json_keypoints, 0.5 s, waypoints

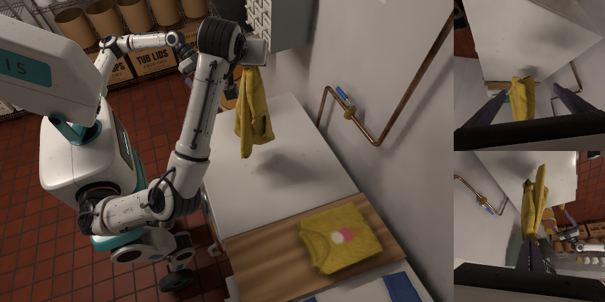R 553 -98 511, 42 58 -70, -81 59 0, 3. L 523 164 213, 32 -76 -56, 92 38 0, 128. Base. Camera 333 -638 947, 13 57 -82, 92 -37 -11
{"right": {"points": [502.8, -167.6, 595.3, 562.3, -105.2, 511.0, 543.7, -91.7, 511.0]}, "left": {"points": [485.3, 256.0, 280.4, 591.8, 192.3, 213.5, 454.9, 136.1, 212.8]}, "base": [0.0, 0.0, 0.000]}

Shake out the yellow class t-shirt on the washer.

{"right": {"points": [492.1, -157.6, 593.7, 568.4, -113.6, 511.3, 554.2, -95.4, 511.1]}, "left": {"points": [455.9, 228.0, 271.1, 565.4, 169.2, 207.8, 438.6, 105.2, 207.3]}, "base": [-0.1, 0.0, 0.000]}
